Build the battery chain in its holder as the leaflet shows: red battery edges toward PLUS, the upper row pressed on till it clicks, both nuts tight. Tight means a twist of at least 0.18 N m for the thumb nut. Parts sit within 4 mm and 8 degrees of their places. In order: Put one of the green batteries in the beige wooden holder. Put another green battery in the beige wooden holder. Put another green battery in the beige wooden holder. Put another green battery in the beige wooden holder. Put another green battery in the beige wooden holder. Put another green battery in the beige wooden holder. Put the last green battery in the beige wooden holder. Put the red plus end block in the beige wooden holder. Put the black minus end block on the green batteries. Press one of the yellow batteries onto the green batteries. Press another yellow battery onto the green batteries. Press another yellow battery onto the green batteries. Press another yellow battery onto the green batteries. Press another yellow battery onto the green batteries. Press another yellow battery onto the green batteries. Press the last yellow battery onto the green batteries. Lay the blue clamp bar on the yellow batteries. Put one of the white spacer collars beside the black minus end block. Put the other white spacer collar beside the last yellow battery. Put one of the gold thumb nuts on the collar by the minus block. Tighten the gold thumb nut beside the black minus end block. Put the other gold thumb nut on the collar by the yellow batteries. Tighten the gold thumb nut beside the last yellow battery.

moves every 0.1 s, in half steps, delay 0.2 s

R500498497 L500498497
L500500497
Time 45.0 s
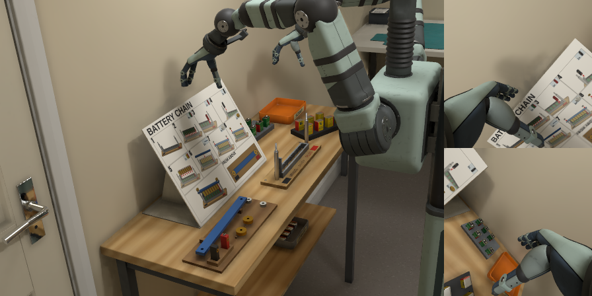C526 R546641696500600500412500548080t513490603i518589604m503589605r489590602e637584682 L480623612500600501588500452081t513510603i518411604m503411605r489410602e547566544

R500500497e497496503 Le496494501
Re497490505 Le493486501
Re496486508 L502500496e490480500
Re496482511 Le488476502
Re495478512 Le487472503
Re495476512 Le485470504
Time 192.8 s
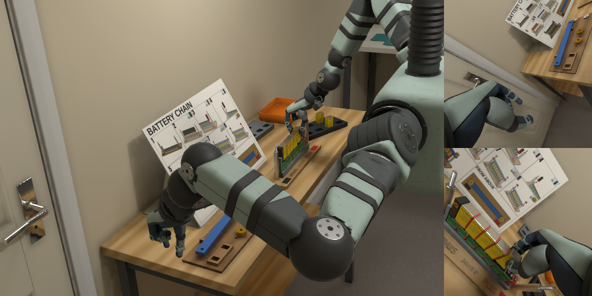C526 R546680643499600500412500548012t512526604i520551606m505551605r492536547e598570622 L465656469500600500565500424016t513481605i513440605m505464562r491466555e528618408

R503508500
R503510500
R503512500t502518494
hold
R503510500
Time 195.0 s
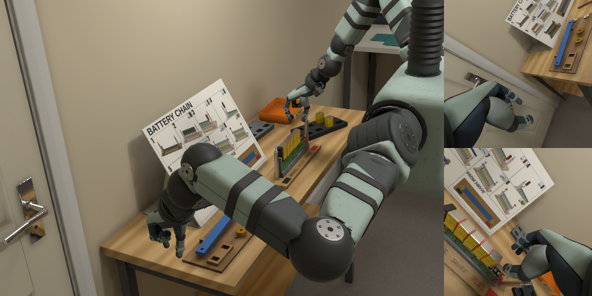C526 R548669648499600500414499550028t513519604i520560606m505559605r492534554e603563618 L465656469500600501565500424016t513481605i513440605m505464562r491466555e528618408

R547494608500522500500m500501500
R549510607500524500500
R549522604500526500500
R547536601502526499500
R544546598502524499500
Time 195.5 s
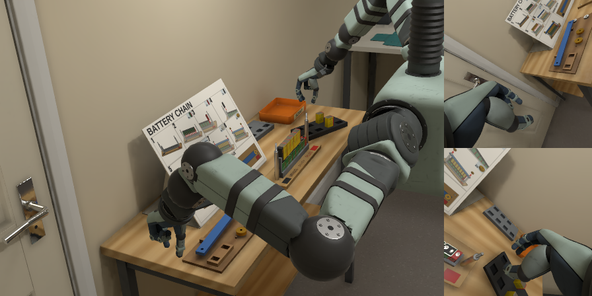C526 R561667680500600499428501569030t513518604i520560606m505560605r492534555e611569625 L466656469500600500565500424016t513481605i513440605m505464562r491466555e528618408

R541550588500522500500
R536548576500518500500
R531542563503512500500
R525536549503510500500
R517532533
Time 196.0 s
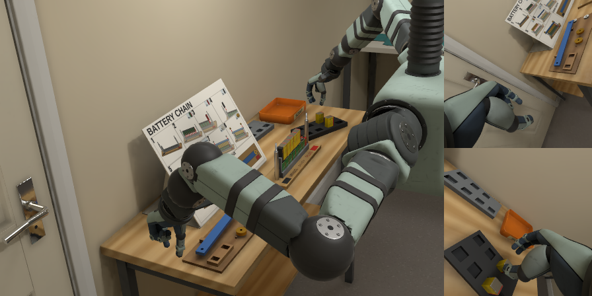C526 R571680702501600499441501581030t513518604i520560606m505561605r492534555e610584633 L466656469500600500565500424016t513481605i513440605m505464562r491466555e528618408

R510526518
R505514509
R501502502500502500500
R500498497
hold
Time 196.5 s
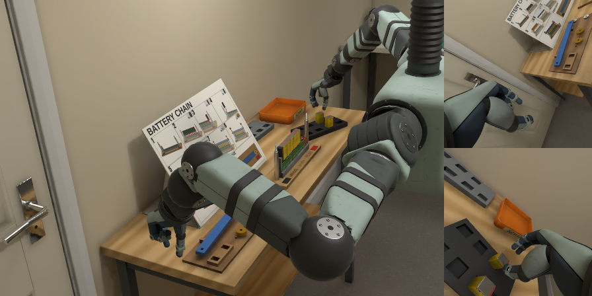C526 R574687709500600499444501583030t513518604i520560606m505561605r492534555e610596636 L466656469500600500565500424016t513481605i513440605m505464562r491466555e528618408

hold
hold
hold
R500498497
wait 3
R502510496503500500500
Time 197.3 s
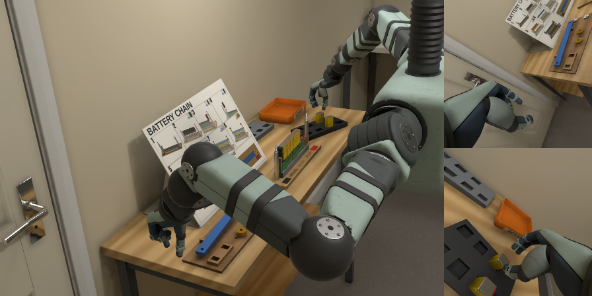C526 R574687709501600499445501583030t513518604i520560606m505561605r492534555e609596636 L466656469500600500565500424016t513481605i513440605m505464562r491466555e528618408

R502524493
R503530495501500502500
R503528497
R502522499
R502514499t500502500i500497500m500498500
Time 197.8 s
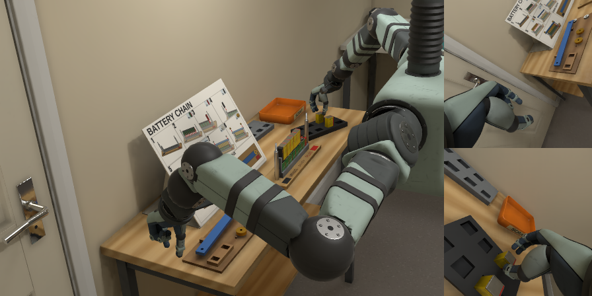C526 R574692708500600500445500583030t513518604i520560606m505561605r492534555e609598637 L466656469500600500565500424016t513481605i513440605m505464562r491466555e528618408

R502508499t500505500i500494500m500495500
Rt500508500i500494500m500491500
R502500499t500507500i500494500m500495500
Rt500504500i500494500m500495500
Rt500499500i500497500m500499500
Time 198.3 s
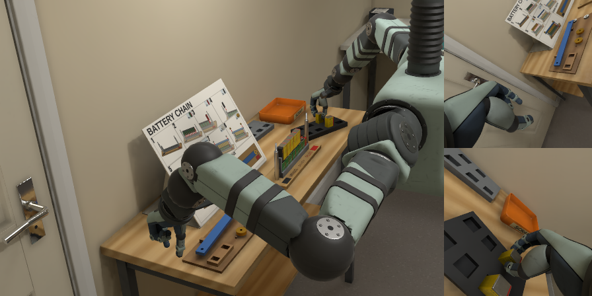C526 R574695708500600500445500583016t513525604i520554606m505553605r492534555e608602637 L466656469500600500565500424016t513481605i513440605m505464562r491466555e528618408

R502496499t501513496i499493497m499492497r500500499
R502484499t503527488i498487494m499487493r500500497
R502470496t504532484i497485493m499485492
R496454485500498500500t504530485i497486494r500500498
R491444474t504530486i497485494r500500498
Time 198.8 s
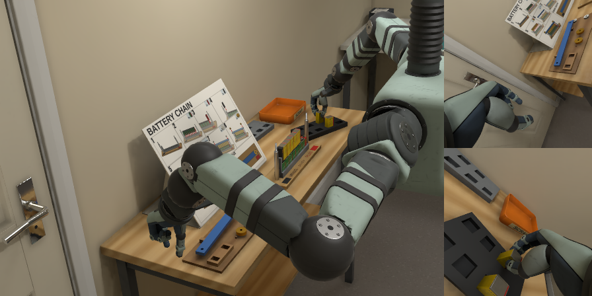C526 R574693708500600500445500583012t513526604i521551605m505551605r492534553e609601637 L466656470500600500565500424016t513481605i513440605m505464562r491466555e528618408

R486436457500494500500t503529487r500500498
R479430442500490500500t503527487i498485494m500486493r500500498
R473426429500486500500t503525489i498486495m500488494r500500498
R468422420500480500500t502523491i498487496m500489495r500500498
R467426413499478498500t502522491i498488496r500501498e513424456
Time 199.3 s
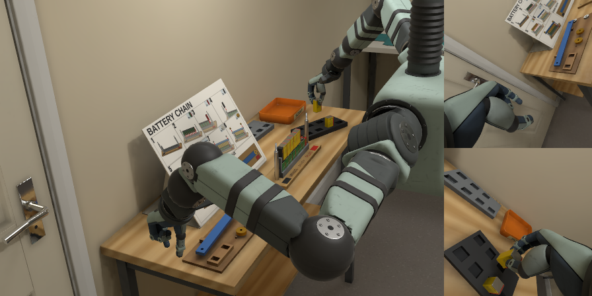C526 R569677697500600501440499580011t513527604i520551605m505551605r492534550e611583633 L466656469500600500565500424016t513481605i513440605m505464562r491466555e528618408

R465434407497478500500t502520492i498489496m499490496e512432454
R461446402498476501500t502519493i498490496m499491496r500501499
R459458399500474500500t501517494i498491497r500501499
R458480395499476498500
R459506399499478498500t501517494
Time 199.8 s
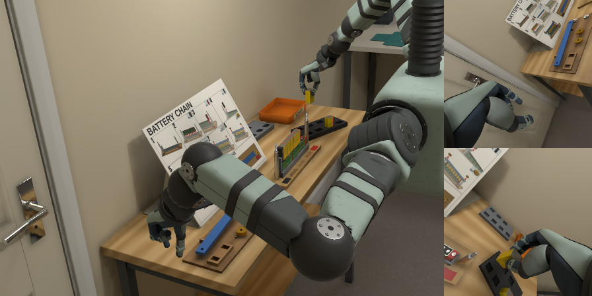C526 R559659672500600501424499565012t513527604i520551605m505551605r492535548e614563620 L466656469500600500565500424016t513481605i513440605m505464562r491466555e528618408

R469542422500482500500
R482568450498486501500t502519493i499490496
R491574476498490501500t502520492m499490495
R498568494500492500500i499489496
R503552500t502521491i498489496
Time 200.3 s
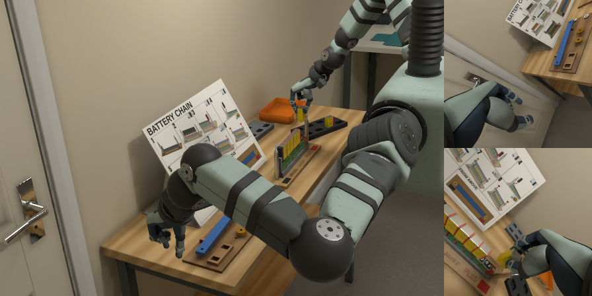C526 R551668651500600501414500551012t513526604i520551605m505551605r492536547e608561617 L465657469500600501565500424016t513481605i513440605m505464562r491466555e528618408

R504536499t502523491m500489495
R503518497i498488496
Rt502524490i498488495m500488495
Rm499489495
Rt502522491i498489496m499489495
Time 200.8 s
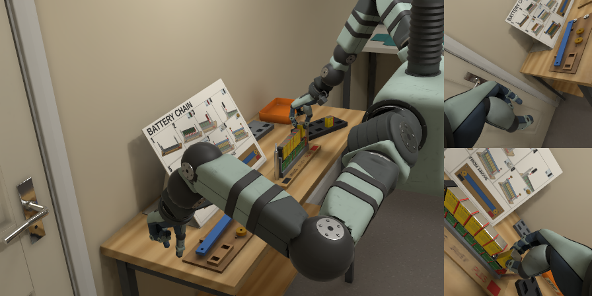C526 R550679650500600501412500548012t513527604i520551605m505551605r492536547e603569623 L466656469500600500565500424016t513481605i513440605m505464562r491466555e528618408

hold
hold
hold
R503498503
Rt502521492
R503500500
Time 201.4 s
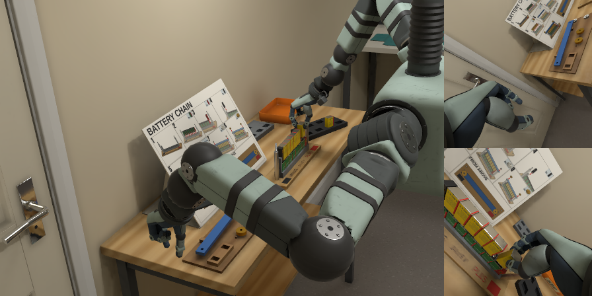C526 R550679650500600501412500548012t512527604i520551605m505551605r492536547e603569624 L465656469500600500565500424016t513481605i513440605m505464562r491466555e528618408

hold
hold
R500500497
R498502494
R496502493501502502500
R496502493
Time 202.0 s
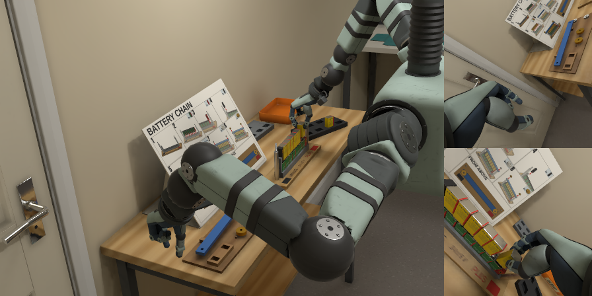C526 R550679651500600501412500548012t512527604i520551605m505551605r492536547e603569624 L465656469500600500565500424016t513481605i513440605m505464562r491466555e528618408

R496504493
R498506494501500502500
R500508497
R502508499
R503508500
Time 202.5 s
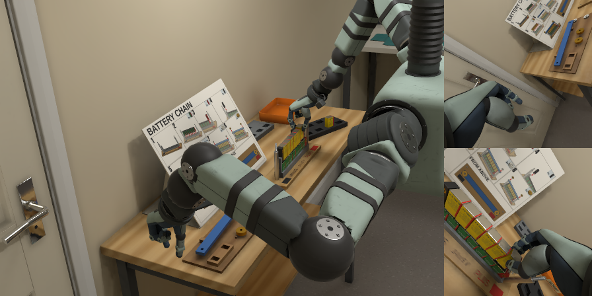C526 R549680649499600502413499549012t512527604i520551605m505551605r492536547e602570624 L465656469500600500565500424016t513481605i513440605m505464562r491466555e528618408

R503510500
R503512500
R503512500
hold
hold
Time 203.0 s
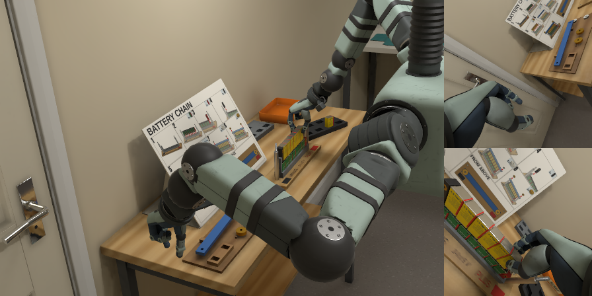C526 R549682649499600502413498549012t512526604i520551605m505551605r492536547e601572625 L466656469500600501565501424016t513481605i513440605m505464562r491466555e528618408

R504506499t502513496i499494498m500494498
R504500499499502498500t500502500i500499500m500499500
R504500499t500499500i500501500m500501500
hold
Ri500501500m500501500
Rt500500499i500501500m500501500
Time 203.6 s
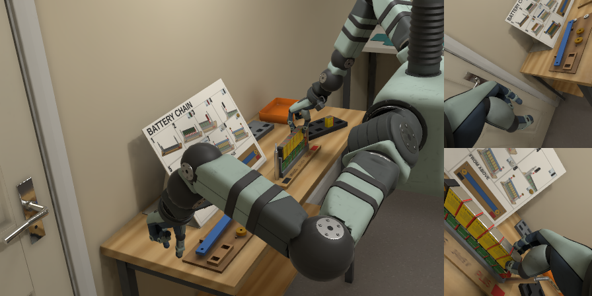C526 R549682649499600502413498550014t512524604i520552605m505552605r492536547e601571624 L465657469500600500565500424016t513481605i513440605m505464562r491466555e528618408

Rt500497500i500504500m500504500
R502496499t501493500i500508500m500507500r500499503
R500476500t501495501i500506500r500499504
R503456503m500503500r500499505
R511440514r500499505
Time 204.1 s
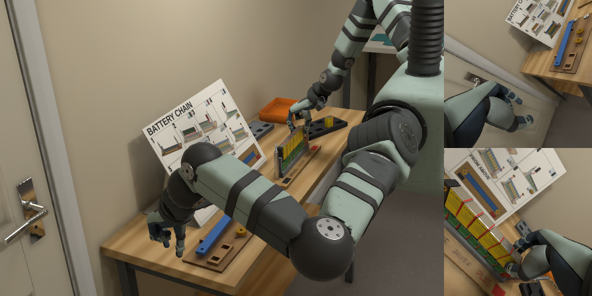C526 R549680649499600502413499550027t512519604i520559605m505559605r492535550e601570623 L465656469500600500565500424016t513481605i513440605m505464562r491466555e528618408

R521434529500506500500r500499504e540464480
R538446556497514500500e545478489
R554464582497520500500i500501500m500501500
R563486596499524498500
R565508599499528498500
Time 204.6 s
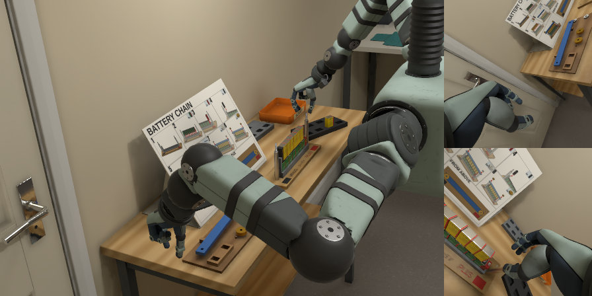C526 R555666658500600501417499556028t512518605i520560605m505560605r492534555e610562619 L466657469500600501565500424016t513481605i513440605m505464562r491466555e528618408

R566532596499530498500
R562546591500528500500
R556554581500526500500
R549556569500522500500
R540552555500516500500
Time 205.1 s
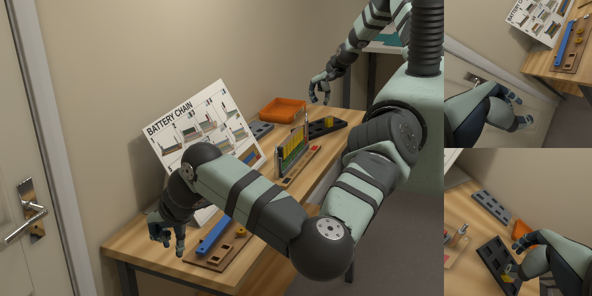C526 R572673685501600500435501576029t512518605i520561605m505561605r492534555e615571626 L465656469500600500565500424016t513481605i513440605m505464562r491466555e528618408

R533544543500512500500
R521536529502508499500
R513528515
R507514505
R503504500
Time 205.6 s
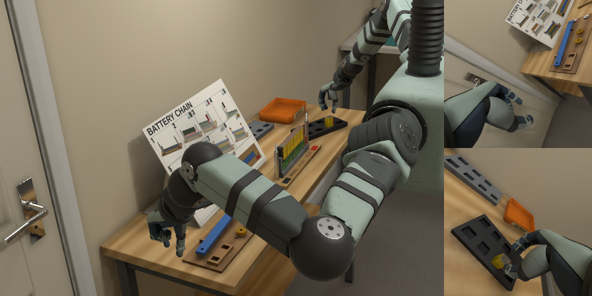C526 R580686698501600499445502583029t512518605i520561605m505561605r492534555e616587634 L466656469500600500565500424016t513481605i513440605m505464562r491466555e528618408

hold
R502498499
hold
hold
R500498497
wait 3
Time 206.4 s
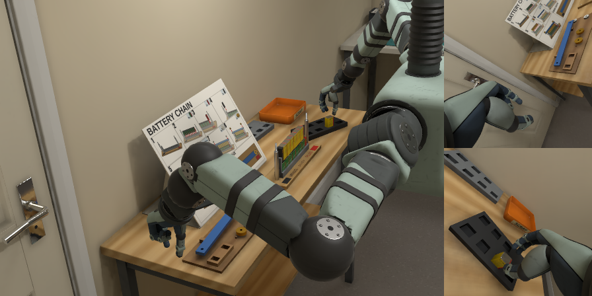C526 R581687698501600499445501583029t512518605i520561605m505561605r492534555e616587634 L466656469500600500565500424016t513481605i513440605m505464562r491466555e528618408

R501510502501502502500
R501522504
R501528502501500502500
R501526502
R502520499
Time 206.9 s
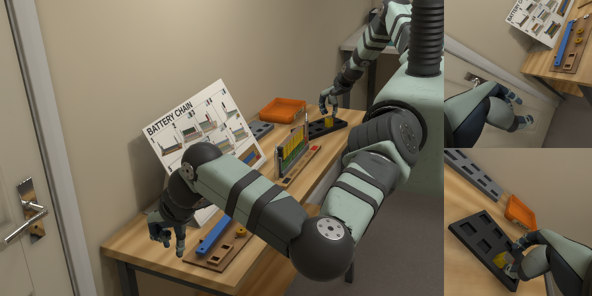C526 R580691698500600500445500584029t512518605i520561605m505561605r492534555e615591635 L466656469500600500565500424016t513481605i513440605m505464562r491466555e528618408

R503514497t500503500i500498500m500498500
R502508499t500506500i500495500m500495500
Rt500506500i500491500m500492500
R502500499t500505500i500495500m500495500
Rt500505500i500494500m500495500
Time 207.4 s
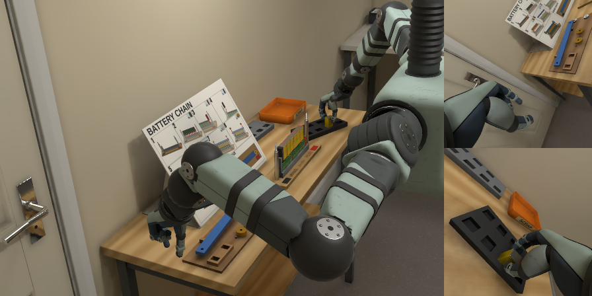C526 R580695699500600500445500584022t512522605i520557605m505557605r492534555e615594636 L466656469500600500565500424016t513481605i513440605m505464562r491466555e528618408

Rt500501500i500499500m500499500
R502496499t501515495i499492497m500493497r500500499
R502484499t503528488i497487495m500488494r500500497
R500468497t504529486i497486494m499487493
R495454488t504528487i498485494m499486493r500500498
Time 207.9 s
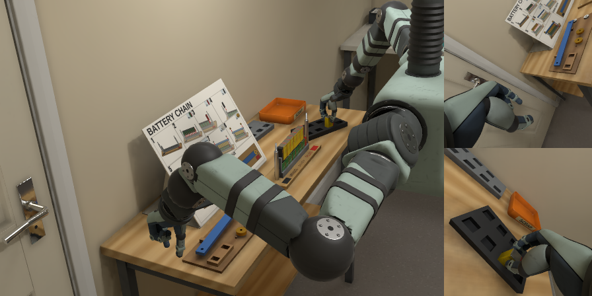C526 R580694699500600500445500584012t512527604i520552605m505552605r492534554e615593636 L466656469500600500565500424016t513481605i513440605m505464562r491466555e528618408

R488442476500498500500t504526488m499486494r500500498
R474436459500492500500r500500498
R464434444498486501500t503524489i497486495m500487494r500500498e504436471
R457428432498480501500t503522491i497488496m500488495r500500498e505432465
R452422423500474500500t502521492i497489496m499489495r500500498e500430459
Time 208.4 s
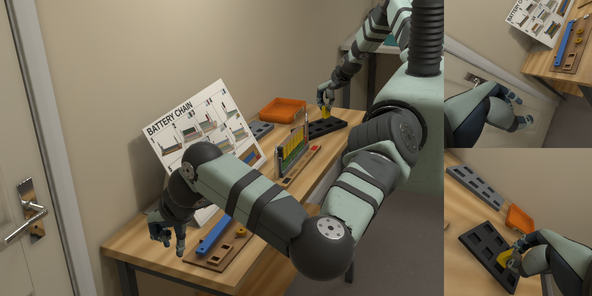C526 R576680692500600500442500581011t513527604i521551605m505552605r492534551e615582632 L466656469500600500565500424016t513481605i513440605m505464562r491466555e528618408

R451422421500472500500t502519493m499490496r500501498
R451422421500472500500t502518493i498490496m499491496
R449420422500472500500t502518494i498490497
R451430424498472501500i498491497r500501499
R456472430498476501500t502519493i498490497
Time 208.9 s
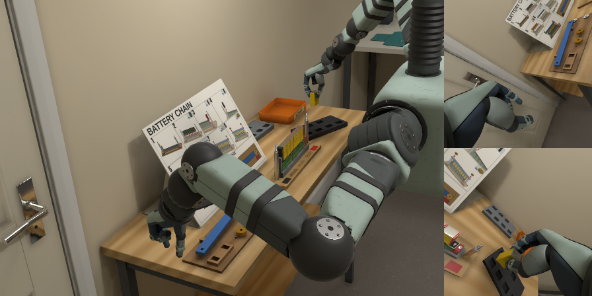C526 R561657669500600501422499562012t513527604i520551605m505552605r492535548e616559617 L466656469500600500565500424016t513481605i513440605m505464562r491466555e528618408

R462520441499480498500
R478564467499488498500
R494588492500494500500
R504586502
R504570502
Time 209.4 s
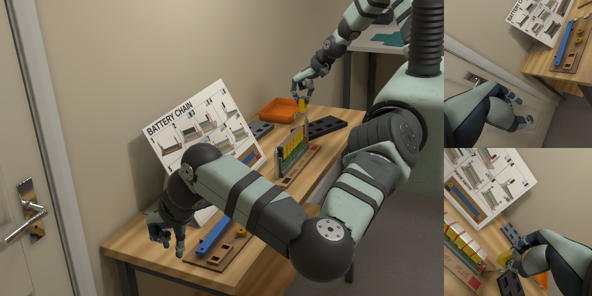C526 R553662656500600500413500549012t512527604i520551606m505552605r492535547e611559616 L465657469500600501565500424016t513481605i513440605m505464562r491466555e528618408

R503552500
R504538499
R502518499t502518493r500501500
R502504499
hold
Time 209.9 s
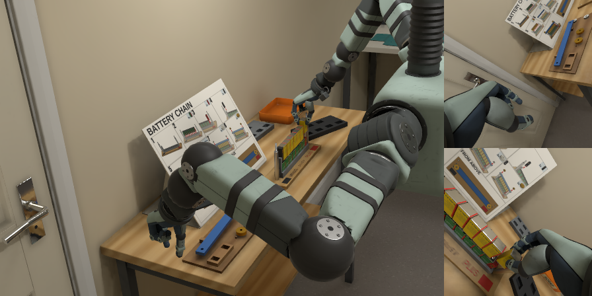C526 R553678656500600500413500549012t512527604i520551606m505552605r492536547e606570625 L466656469500600500565500424016t513481605i513440605m505464562r491466555e528618408

hold
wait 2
R500502497500500503500
R501506494499500506500
R502508493499500508500
R502508496
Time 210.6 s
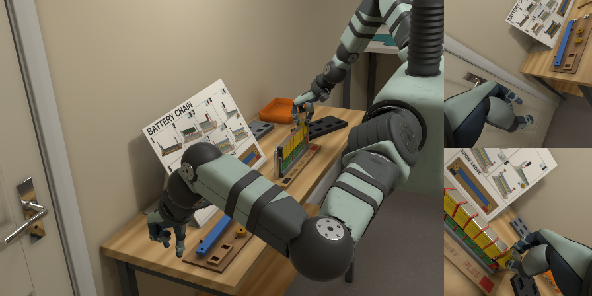C526 R552679656499600500413499549012t513527604i520551606m505552605r492536547e606571625 L465656469500600500565500424016t513481605i513440605m505464562r491466555e528618408

R502508499
R502508499
R502508499
R502510499
R502512499t502520493i499489496
